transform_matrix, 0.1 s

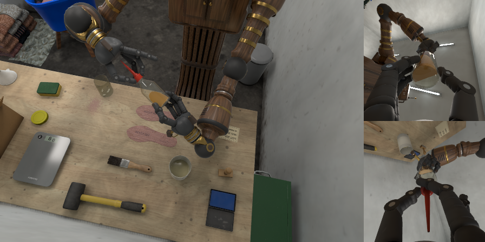R 535 -179 367, 38 80 -46, -83 52 21, 20, tips 0 -14 144, 23 -7 143, 0 24 146, -23 85 143. L 570 -87 305, -41 -78 47, 87 -18 45, 50, tips 0 36 145, 23 -17 146, 0 -31 146, -23 -26 146. Camera 916 28 936, -42 -4 -91, -20 98 4
right matrix: -0.407 -0.828 0.385 0.535 -0.302 0.520 0.799 -0.179 -0.862 0.209 -0.462 0.367; gripper: 0.020; thumb: 0.000 -0.014 0.144; index: 0.023 -0.007 0.143; middle: 0.000 0.024 0.146; ring: -0.023 0.085 0.143
left matrix: 0.272 0.873 -0.405 0.570 -0.593 -0.179 -0.785 -0.087 -0.758 0.454 0.469 0.305; gripper: 0.050; thumb: 0.000 0.036 0.145; index: 0.023 -0.017 0.146; middle: 0.000 -0.031 0.146; ring: -0.023 -0.026 0.146

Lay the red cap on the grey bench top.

right matrix: -0.149 -0.912 0.381 0.535 -0.446 0.406 0.797 -0.176 -0.882 -0.051 -0.468 0.369; gripper: 0.004; thumb: 0.000 0.007 0.133; index: 0.023 0.006 0.149; middle: 0.000 -0.013 0.127
left matrix: -0.001 0.920 -0.392 0.570 -0.516 -0.336 -0.788 -0.084 -0.857 0.201 0.475 0.307; gripper: 0.035; thumb: 0.000 0.017 0.140; index: 0.023 -0.007 0.142; middle: 0.000 -0.022 0.144; ring: -0.023 -0.015 0.144
